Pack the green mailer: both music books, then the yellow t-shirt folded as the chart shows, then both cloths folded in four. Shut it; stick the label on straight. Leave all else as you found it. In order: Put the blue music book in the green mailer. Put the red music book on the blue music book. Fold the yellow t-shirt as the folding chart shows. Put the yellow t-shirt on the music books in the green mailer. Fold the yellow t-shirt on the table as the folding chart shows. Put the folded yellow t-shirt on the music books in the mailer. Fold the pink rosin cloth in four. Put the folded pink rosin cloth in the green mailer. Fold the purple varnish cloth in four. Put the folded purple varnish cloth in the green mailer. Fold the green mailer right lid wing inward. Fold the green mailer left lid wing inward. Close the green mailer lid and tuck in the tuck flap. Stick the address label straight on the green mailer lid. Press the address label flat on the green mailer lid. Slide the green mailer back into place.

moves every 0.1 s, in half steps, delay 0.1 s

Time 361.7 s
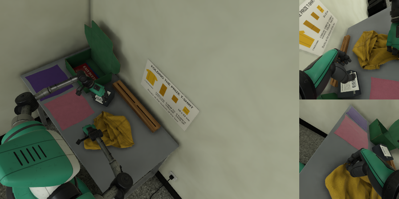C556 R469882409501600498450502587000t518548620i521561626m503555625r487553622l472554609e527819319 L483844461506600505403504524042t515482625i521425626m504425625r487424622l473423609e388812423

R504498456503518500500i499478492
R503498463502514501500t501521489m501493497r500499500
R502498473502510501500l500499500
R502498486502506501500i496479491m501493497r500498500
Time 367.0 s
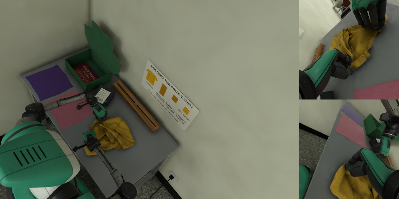C556 R470881400500600500461500592000t518548621i516560626m503553624r487550622l472552610e531822311 L485884446503600503422501563005t515463625i521444625m504443626r487447622l473444609e399826417

Lt500494500i500505500m500505500r500505500l500505500
Lt500493500i500506500m500506500l500505500
Li500507499m500507499
Lt501489497i500506498m500504498
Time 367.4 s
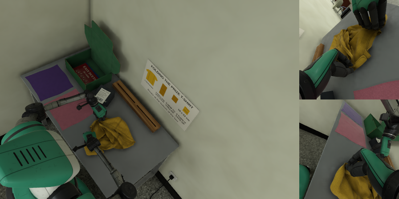C556 R470881400500600500461500592000t518548621i516560626m503553624r487550622l472552610e531822311 L485883446503600503422501563001t515463626i521447626m504447627r487453622l473450609e399826417

Lt502474491i499513495m501508496
Lt504463483i498519492m501511494
Lt504459480i498522490m501513494
L497504500
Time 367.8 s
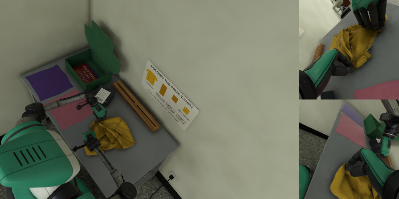C556 R470881400500600500461500592000t518548621i516560626m503553624r487550622l472552610e531822311 L485883446503600503422501563000t515461626i522447626m503449626r487453621l473451609e399826417

Lm502511494
hold
L500506500
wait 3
R502496501 L500500500
R502494501 L501494498
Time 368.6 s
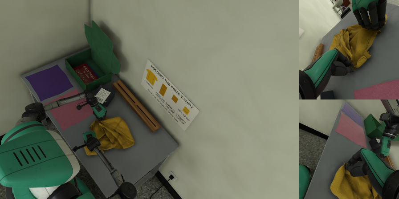C556 R470881400500600500461500592000t518548621i516560626m503553624r487550622l472552610e531822311 L485883446503600503422501563000t515460626i521447626m502449626r487453621l473451609e398825417

R502490501e505488507 L501488498
R502488501e505488507 L501482498
R503484503 L504476498
R503482503 L505474497
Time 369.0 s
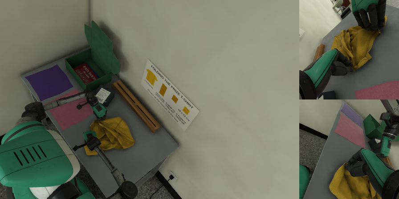C556 R470879401500600500461500592000t518548621i516560626m503553624r487550622l472552610e532820312 L486880446503600503422501563000t515459626i521446627m502449626r487453621l473451609e398825418

R503480503 L505472497
R506478502 L510468495
R507470504498502499500 L517462496501498498500
R510462503501502498500 L525456495
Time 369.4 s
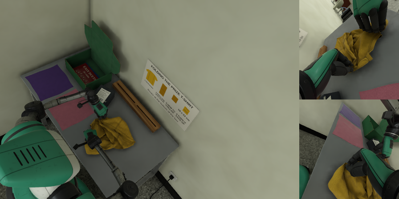C556 R472874401501600500461500592000t518548621i516560626m503553624r487550622l472552610e533818312 L488874445503600503422501562000t515459626i521446627m502449626r487453621l473451609e398823419

R510452503503504497500l500499500 L534448494503496497500
R513448503 L541444495503494497500
R512446505503504497500 L545442496504494495500
R515444505503504497500 L545442496502494494500
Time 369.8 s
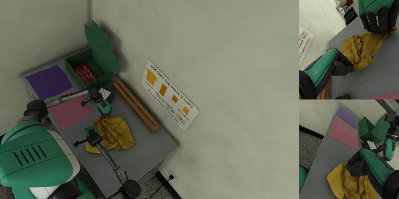C556 R474864402502600502464499593000t518548621i516560626m503553624r487550622l472551610e535814312 L496862444505600505420501560000t515459626i521446627m502449626r487453621l473451609e402822420

R513444503503504497500 L545442496504494493500
R513446503503504497500 L545444496505494494500
R510454503503504497500 L541450498504494495500
R510458503e509474505 L537456500504494495500
